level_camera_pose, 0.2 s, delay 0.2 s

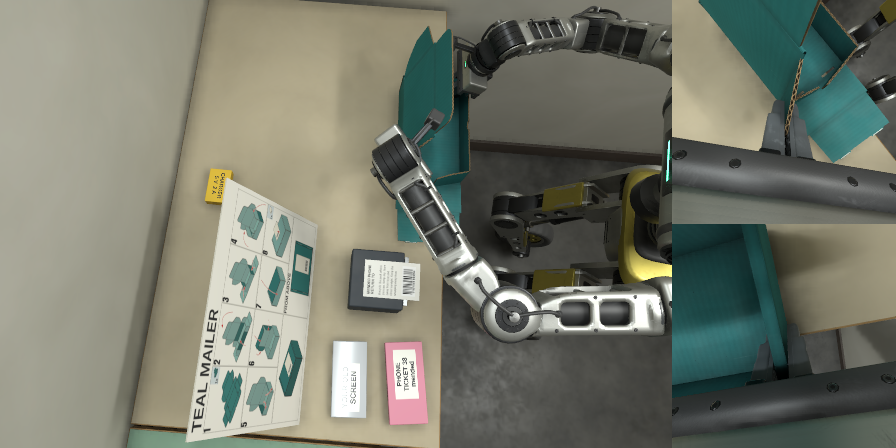R 280 986 612, -35 94 2, 6 0 100, 9. L 156 847 380, 27 87 42, 58 20 -79, 2. Base. Camera 1011, 1 96 27, 100 -1 0
R570746403465594502506500600009 L539712345527587542558520421002 B500500500

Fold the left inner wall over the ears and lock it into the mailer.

R570748403466594502506500600007 L538712346531590532545516412000
